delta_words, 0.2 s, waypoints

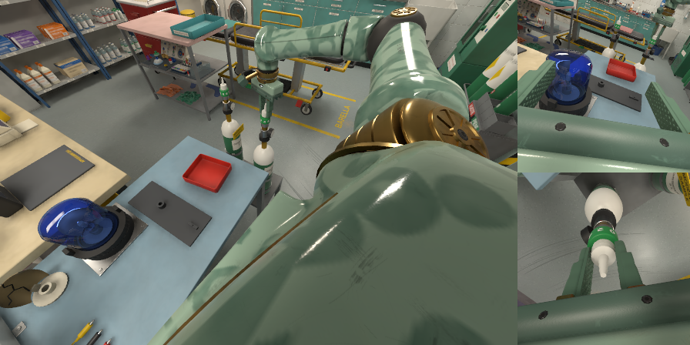R 26 396 557, 0 100 0, -63 0 77, 27. L -466 341 -39, 25 7 97, 97 -4 -25, 110. Base. Camera 579, 0 82 58, 100 0 0

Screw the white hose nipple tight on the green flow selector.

R up 1 near 1 ccw 1 open 33 L right 0 B500500500
